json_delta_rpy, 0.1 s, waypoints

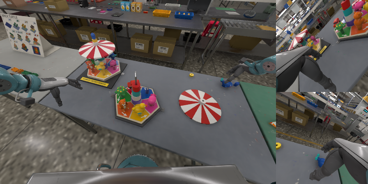R 573 -575 91, 15 17 -97, 75 -66 0, 85, tips 15 -3 124, 21 96 126, 4 97 125. L 453 330 107, 0 0 -100, -87 50 0, 96, tips 15 12 123, 21 -106 124, 4 -106 125. Base. Camera 170 -3 487, 61 -2 -79, -3 -100 0

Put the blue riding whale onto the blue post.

{"right": {"position": {"x": 4.1, "y": -44.1, "z": -24.2}, "rotation": {"roll": 1.1, "pitch": -1.3, "yaw": -13.4}, "thumb": {"thumb_x": 0.1, "thumb_y": 0.1, "thumb_z": 0.0}, "index": {"index_x": -0.1, "index_y": 0.9, "index_z": -0.1}, "middle": {"middle_x": 0.0, "middle_y": 0.2, "middle_z": 0.0}}, "left": {"position": {"x": -0.2, "y": 0.2, "z": 0.8}, "rotation": {"roll": 0.2, "pitch": 0.0, "yaw": 0.2}}, "base": {"forward": 0.1, "left": 0.2, "turn_left": 0.0}}
